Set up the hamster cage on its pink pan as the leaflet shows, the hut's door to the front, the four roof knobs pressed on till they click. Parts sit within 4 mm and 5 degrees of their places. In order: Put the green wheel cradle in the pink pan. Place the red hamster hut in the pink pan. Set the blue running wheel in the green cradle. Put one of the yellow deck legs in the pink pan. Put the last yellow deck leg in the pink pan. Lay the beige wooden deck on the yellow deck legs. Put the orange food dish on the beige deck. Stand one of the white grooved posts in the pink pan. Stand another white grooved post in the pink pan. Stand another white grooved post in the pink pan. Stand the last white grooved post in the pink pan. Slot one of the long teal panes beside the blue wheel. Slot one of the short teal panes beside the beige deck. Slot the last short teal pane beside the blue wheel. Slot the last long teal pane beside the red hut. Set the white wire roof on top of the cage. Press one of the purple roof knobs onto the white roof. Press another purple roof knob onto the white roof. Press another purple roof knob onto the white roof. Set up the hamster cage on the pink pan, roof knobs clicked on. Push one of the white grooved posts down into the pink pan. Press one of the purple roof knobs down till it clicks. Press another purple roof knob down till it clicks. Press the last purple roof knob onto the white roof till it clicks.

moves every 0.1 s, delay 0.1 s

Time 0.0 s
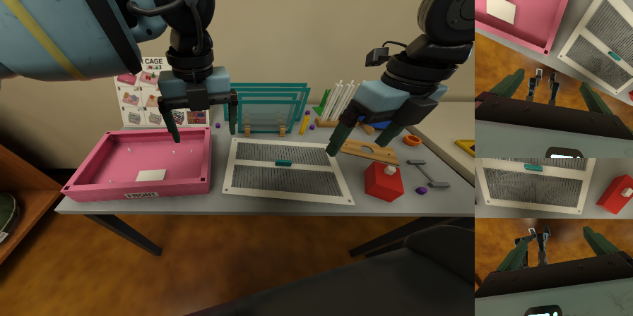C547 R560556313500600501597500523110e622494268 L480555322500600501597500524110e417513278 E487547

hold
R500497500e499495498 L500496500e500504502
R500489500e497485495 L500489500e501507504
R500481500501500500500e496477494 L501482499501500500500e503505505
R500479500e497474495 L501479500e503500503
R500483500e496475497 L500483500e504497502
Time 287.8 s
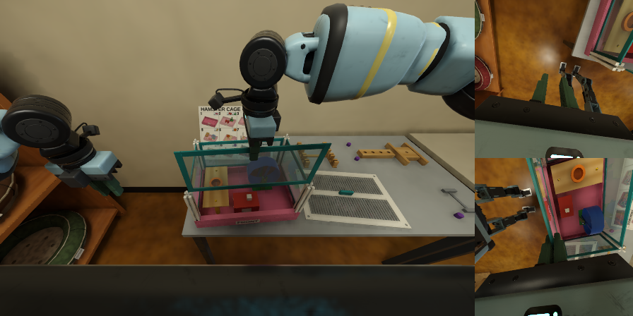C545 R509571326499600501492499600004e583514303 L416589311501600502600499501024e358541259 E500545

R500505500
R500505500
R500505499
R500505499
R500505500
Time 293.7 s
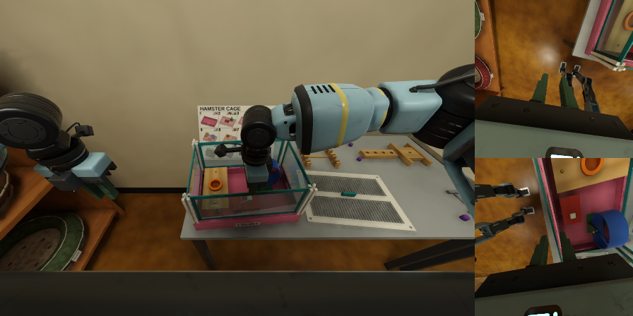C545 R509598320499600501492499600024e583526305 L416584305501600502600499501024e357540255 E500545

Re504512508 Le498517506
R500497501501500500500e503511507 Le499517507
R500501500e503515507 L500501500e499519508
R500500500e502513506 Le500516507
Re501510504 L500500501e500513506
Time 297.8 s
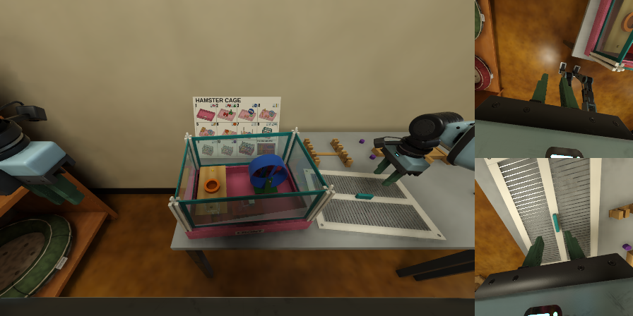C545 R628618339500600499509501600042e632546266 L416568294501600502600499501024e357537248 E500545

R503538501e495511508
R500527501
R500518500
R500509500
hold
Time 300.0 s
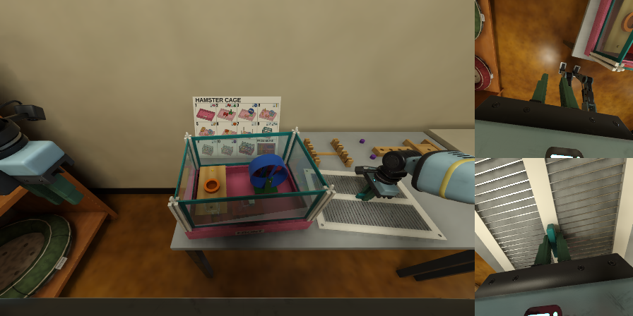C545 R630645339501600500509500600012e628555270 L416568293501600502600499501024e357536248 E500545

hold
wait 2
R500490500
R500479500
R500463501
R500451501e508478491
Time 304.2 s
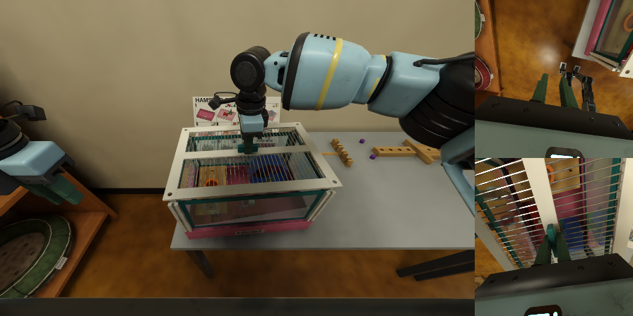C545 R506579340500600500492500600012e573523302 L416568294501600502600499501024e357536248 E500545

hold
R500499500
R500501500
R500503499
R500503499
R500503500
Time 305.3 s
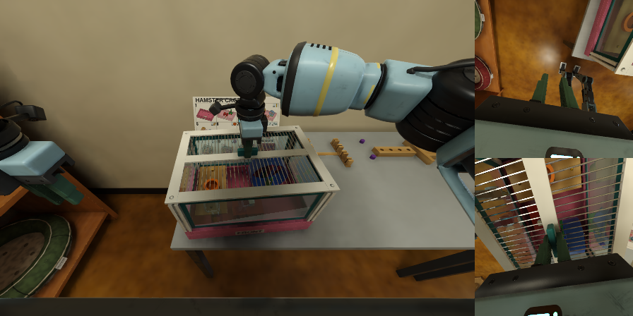C545 R506583340500600500492500600012e573526302 L416568294501600502600499501024e357536248 E500545

R500504500
R500504500
R500503500
hold
R500501499
hold
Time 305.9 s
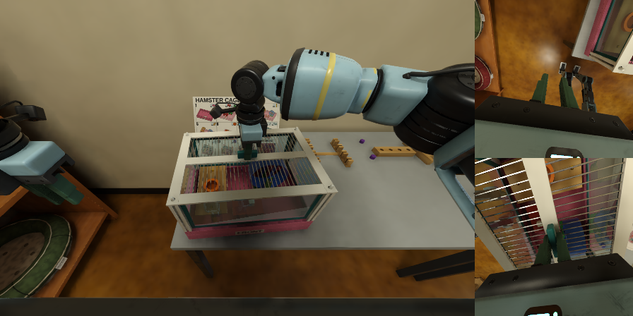C545 R506585340500600501492499600012e573527302 L416568294501600502600499501024e357536248 E500545

R500499500
hold
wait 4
R500500500500500500520
hold
hold
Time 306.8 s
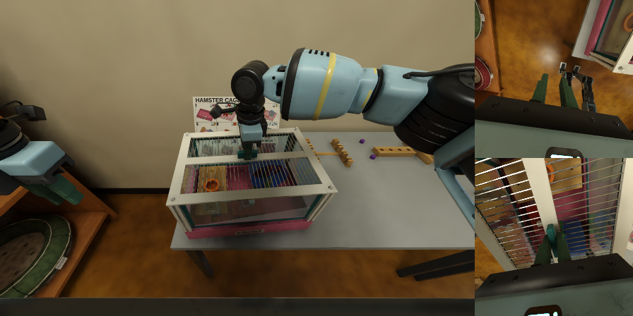C545 R506585340500600501492499600027e573527302 L416568294501600502600499501024e357536248 E500545

hold
hold
R501493500
R500483500
R500471500500503500500
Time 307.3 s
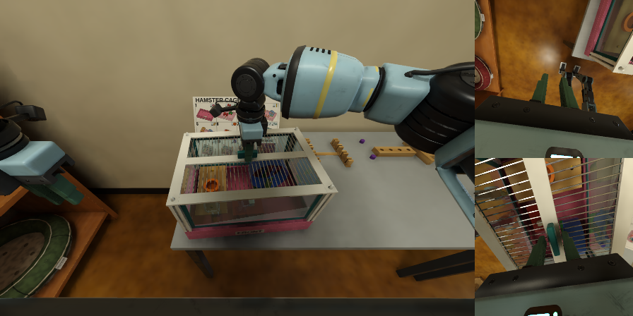C545 R506581340500600501492499600032e573525302 L416568294501600502600499501024e357536248 E500545

R501462499500507499500
R503459498500512499500e499478494
R506461496500516500500e502476492
R510467494500518500500
R513472492500518500500
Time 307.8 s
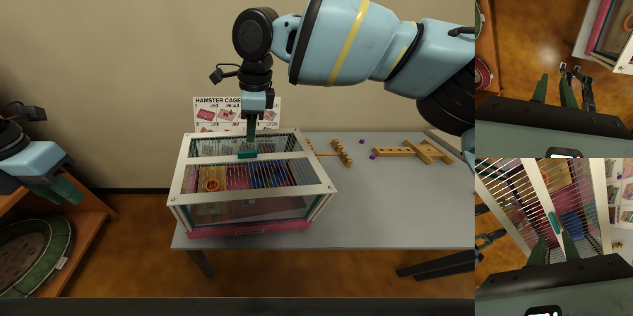C545 R509561339500600501516499599032e574515299 L416569294501600502600499501024e357537248 E500545

R517477490500518500500
R520482487500518500500
R524488485500518500500
R528493483500518500500e529492487
R532498480499518500500e532493485
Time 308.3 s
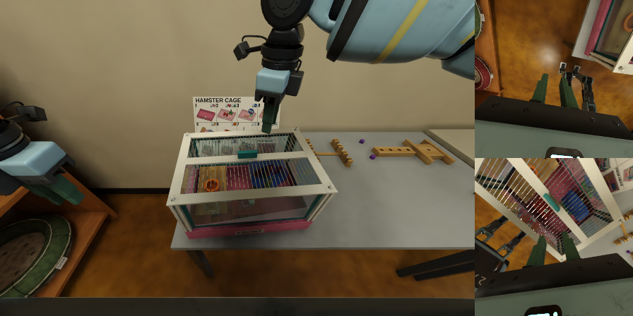C545 R521552331500600501549499587032e587509293 L416568294501600502600499501024e357536248 E500545

R535502478499518500500
R537505477500518500500
R538508476500518500500
R538507476500518500500
R539508475499518500500e537505473
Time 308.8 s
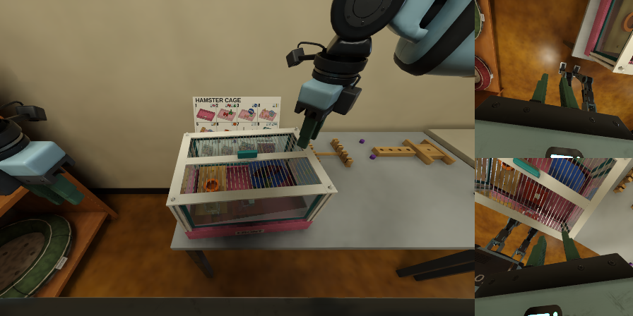C545 R541555318500600502576499565032e608510282 L416568294501600502600499501024e357537248 E500545

R539508475499518500500e535506471
R539508476499518500500e534509470
R539508476500518499500
R539508476500518499500
R539509476499518500500
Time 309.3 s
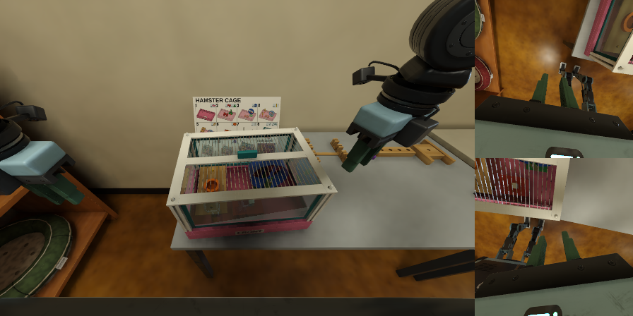C545 R562560305500600501594499535032e627516265 L416568294501600502600499501024e357537248 E500545

R538508476499518500500
R536510477500517500500
R533512479500517500500
R523514485500514500500
R511515493500510499500
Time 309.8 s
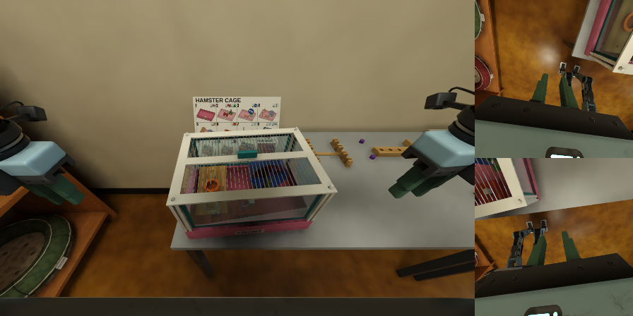C545 R580566293499600501600501505032e640528247 L416568294501600502600499501024e357537248 E500545

R503511498499506499500
hold
hold
R500500500
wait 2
B501498500
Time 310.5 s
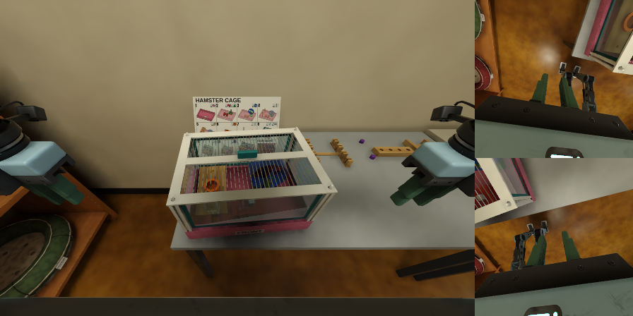C545 R581569293500600501600500499032e640529246 L416568294501600502600499501024e357537248 E500545

B502495500
B502493500
B503491500
B504489500
B505487500
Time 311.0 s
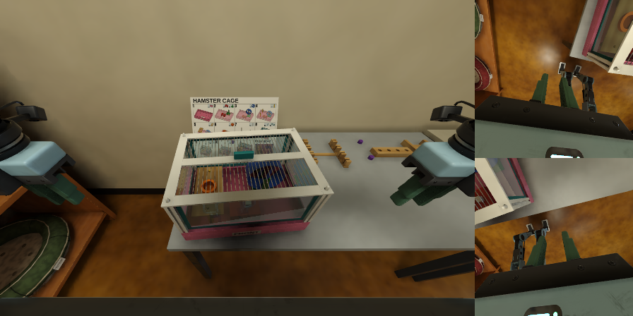C545 R581569293500600501600500499032e640529246 L416568294501600502600499501024e357537248 E500545

B506485500
B506483500
B507481500
B508479500
B508478500
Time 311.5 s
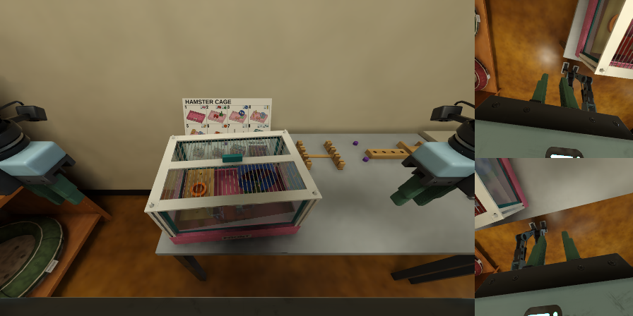C545 R581569293500600501600500499032e640529246 L416568294501600502600499501024e357537248 E500545

B509476500
B509474500
B510472500
B511471500
B511470500
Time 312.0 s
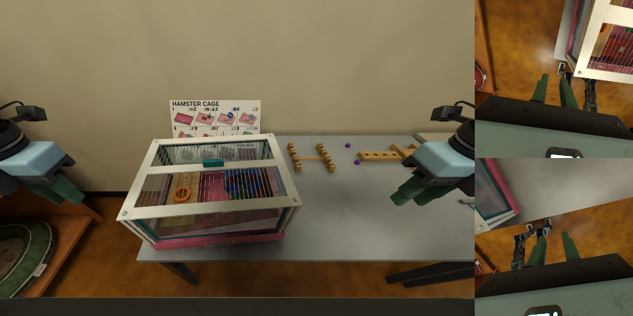C545 R581569293500600501600500499032e640529246 L416568294501600502600499501024e357537248 E500545

B512468500
B512467500
B512466500
B513464500
B514463500
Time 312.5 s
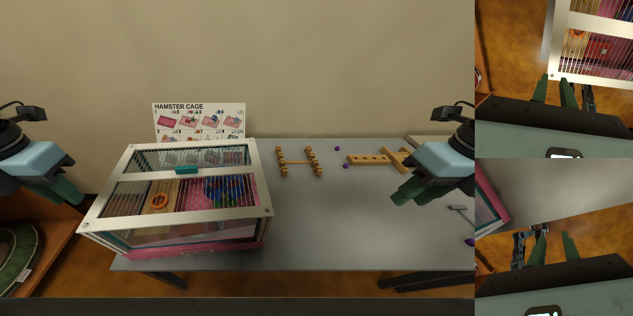C545 R581569293500600501600500499032e640529246 L416568294501600502600499501024e357537248 E500545

B514463500
B514463500
B514462500
B514461500
B514460500
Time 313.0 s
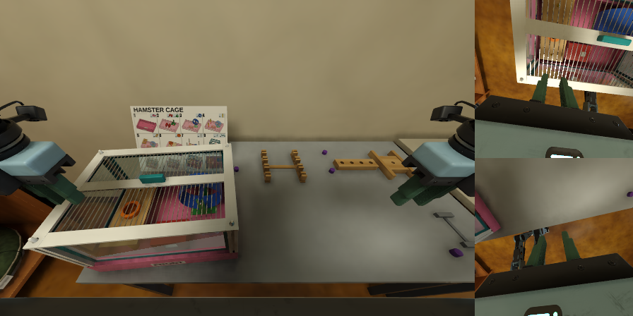C545 R581569293500600501600500499032e640529246 L416568294501600502600499501024e357537248 E500545

B515460500
B515460501
B515460501
R500500500 B515460500
B514460500
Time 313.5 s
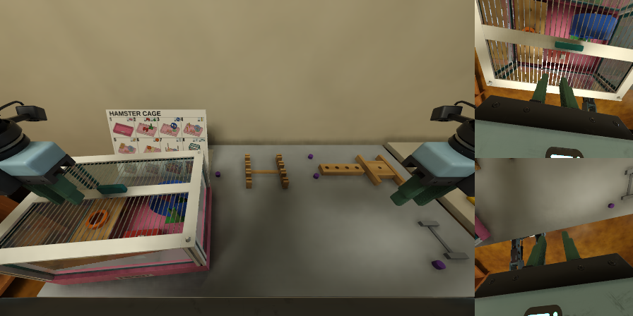C545 R581569293500600501600500499032e640529246 L416568294501600502600499501024e357537248 E500545

B514460500
B514461500
B515461500
B514462500
B514462500
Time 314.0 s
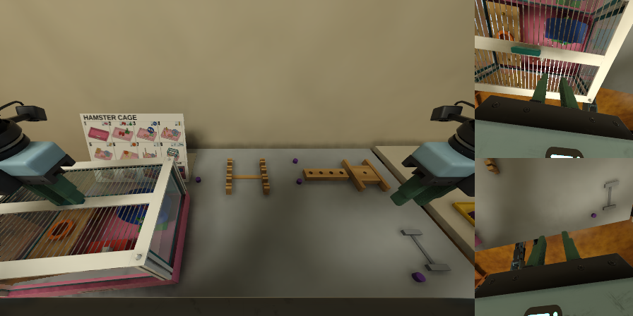C545 R581569293500600500600500499032e640529245 L416568294501600502600499501024e357537248 E500545

B514463500
B513464500
B512465500
B512466500
B512468500
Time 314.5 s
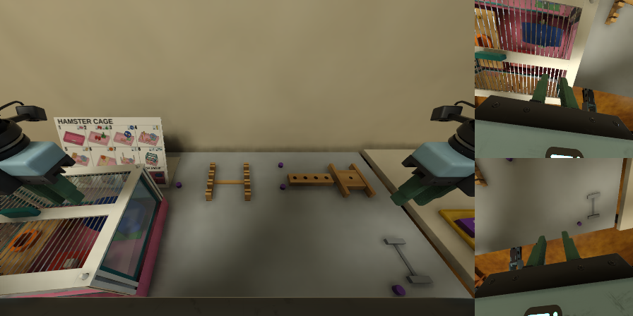C545 R581569293500600501600500499032e640530246 L416568294501600502600499501024e357537248 E500545

B512469500
B511470500
B510472500
B510474500
B509475500
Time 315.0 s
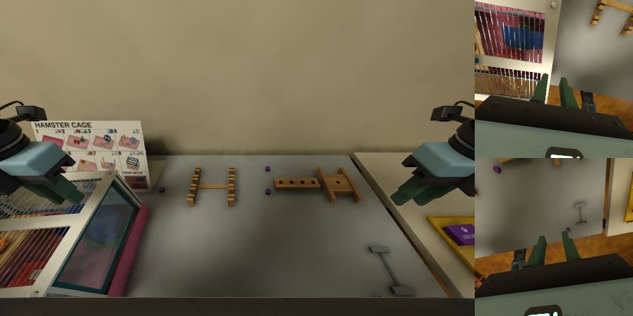C545 R581569293500600501600500499032e640530246 L416568294501600502600499501024e357537248 E500545

B509476500
B508478500
B507480500
B506483500
B506484500
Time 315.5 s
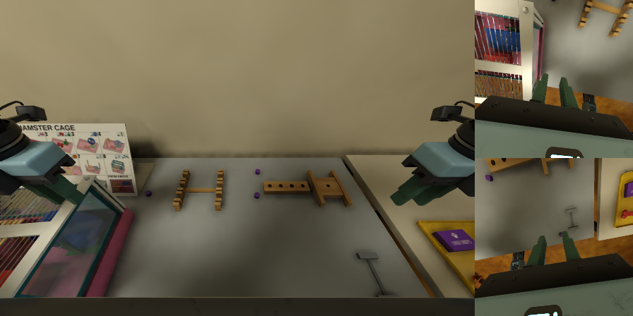C545 R581569293500600501600500499032e640529246 L416568294501600502600499501024e356537248 E500545

B505486500
B505488500
B504491500
B503493500
B502494500
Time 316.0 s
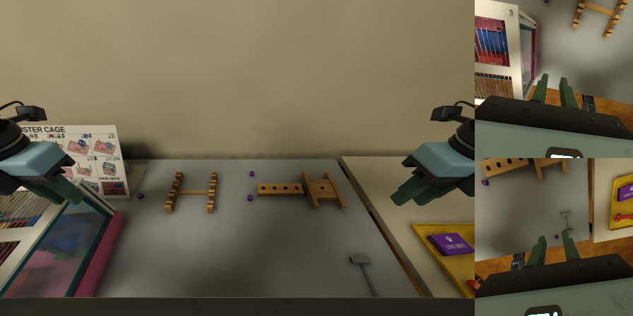C545 R581569293500600500600500499032e640529246 L416568294501600502600499501024e357537248 E500545

hold
hold
hold
hold
hold
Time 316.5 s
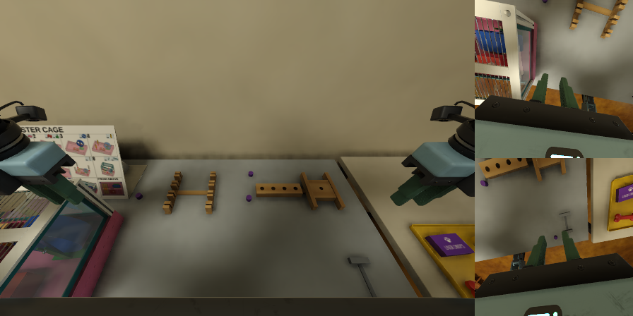C545 R581569293500600501600500499032e640530246 L416568294501600502600499501024e357537248 E500545

hold
L508505503500501500526
L516510508500502500500
L525516513500504500500
L533521517500506500500
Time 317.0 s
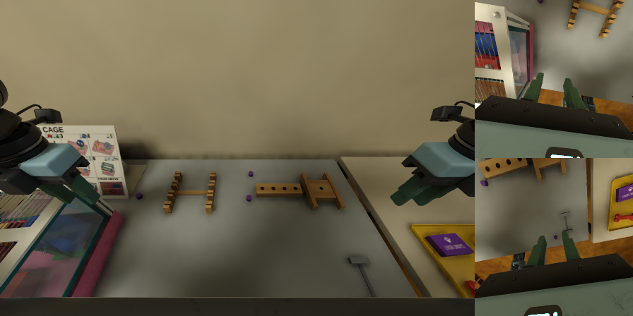C545 R581569293500600501600500499032e640529246 L423572297501600502600499498050e360537255 E500545

L538525519500506500500
L540525519500506500500
L540525519500506500500e527506539
L540525520501507500500e528506536
L540525520501507500500e530507534
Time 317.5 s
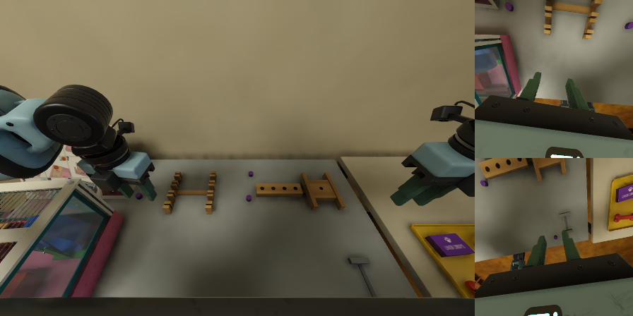C545 R581569293500600501600500499032e640529246 L445586308500600501599500486050e373540277 E500545

L540526520500506499500e531510531
L540526520500506499500
L539525520501506500500
L540525519501507500500
L540525519501507500500
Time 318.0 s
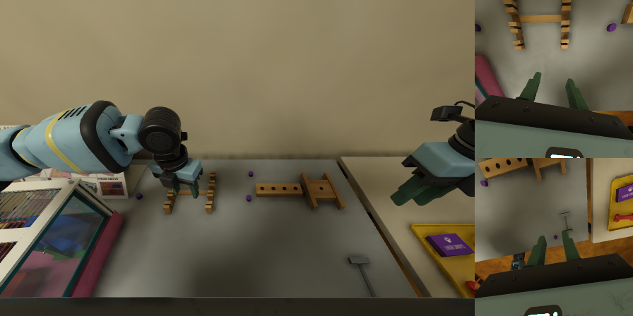C545 R581569293500600501600500499032e640529246 L467601318501600501596500474050e393547293 E500545

L540525520500506500500
L540526521500506499500e540511516
L540526521501507499500e541510514
L539525521501507500500
L539525520500506500500
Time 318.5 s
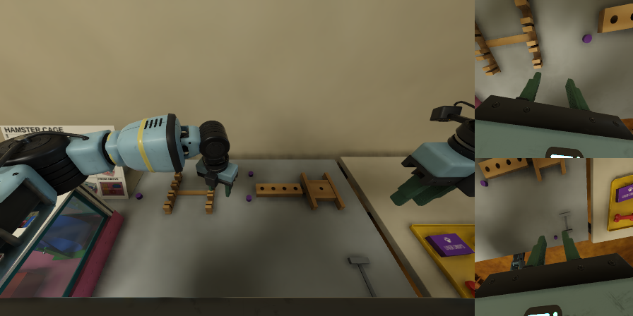C545 R581569293500600500600500499032e640529246 L489615329501600501592500462050e416553302 E500545

L540524520501506499500
L540525520501506499500
L538526520501506500500
L529526516501505500500
L518527510e527511496
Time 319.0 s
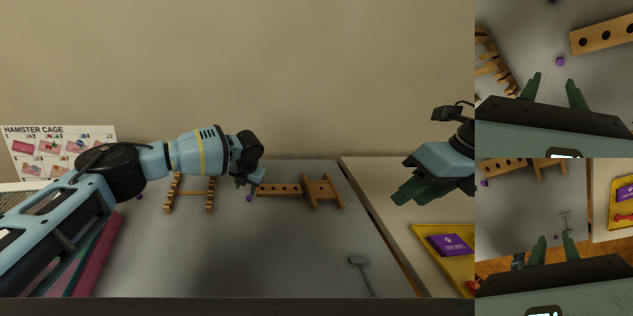C545 R581569293500600501600500499032e640529246 L509629339501600501588500452050e441562302 E500545

L508522505500501499500
L502515503
L500508501
L499503500501500500500
hold
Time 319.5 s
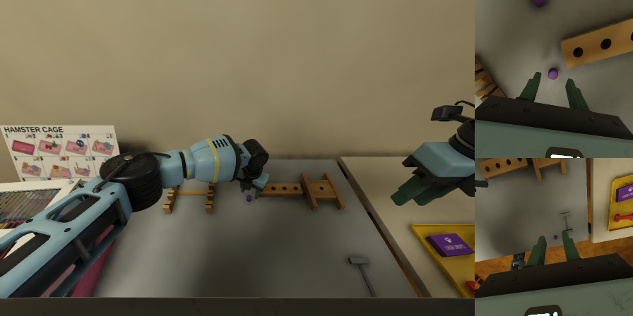C545 R581569293500600501600500499032e640529246 L511636340501600501587499451050e445565301 E500545

hold
hold
hold
L500511500
L500522501
L501524500
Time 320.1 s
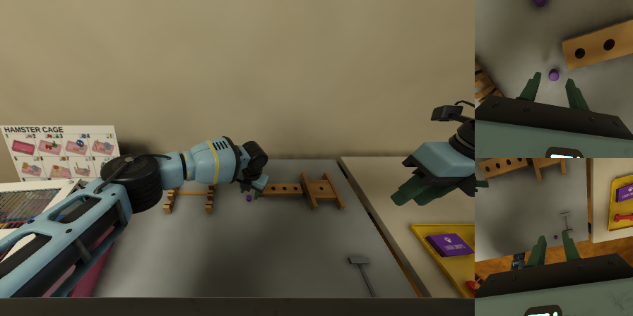C545 R581569293500600501600500499032e640529246 L511641340501600501587499451050e446568300 E500545

L500518500
L500510500
hold
L500500500
L500500500500500500460
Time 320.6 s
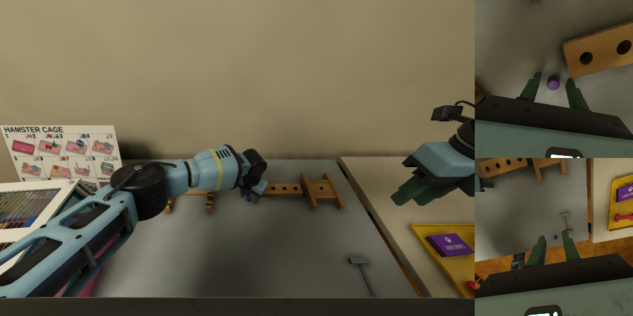C545 R581569293500600501600500499032e640529246 L511646340501600501587499451050e448571299 E500545

L500500500500500500460
L500500500500500500460
L500500500500500500467
hold
hold
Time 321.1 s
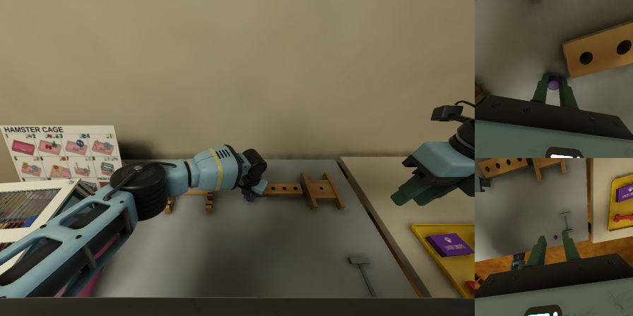C545 R581569293500600501600500499032e640529246 L511646340501600501587499451022e448571299 E500545

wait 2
L500491500
L500481500
L500468500e493480507
L500458500
L500450500
